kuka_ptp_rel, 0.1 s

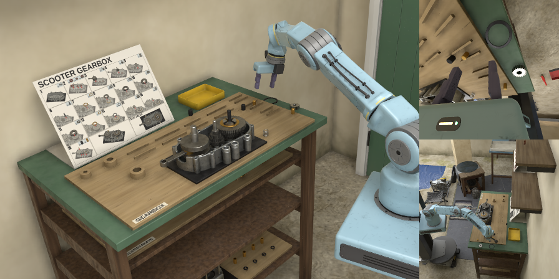R joints 27 65 -30 45 14 88 138, 647 -403 81, 16 10 -98, -57 -80 -18, 53. Torso joints 490. Camera -102 1148 847, 48 -72 -50, -85 -52 -8

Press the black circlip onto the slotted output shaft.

PTP_REL {A1 0.32, A2 0.06, A3 0.83, A4 -0.39, A5 -0.89, A6 0.19, A7 -3.56}
GRIP(67.2)
